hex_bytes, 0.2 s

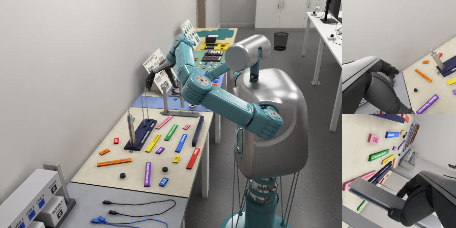R 23 836 1857, -91 36 19, -20 -1 -98, 8, tips 16 30 124, 17 62 125, 7 43 65. L -76 549 1320, 0 100 0, 100 0 -4, 96, tips 15 12 123, 21 -106 124, 4 -106 125. Base. Camera 1005, -3 47 88, 100 6 0

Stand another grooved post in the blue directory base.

66E9757AC739919796FFF80080080080080080080080D7ED800800800800800800000800800800800800800800800800800800800
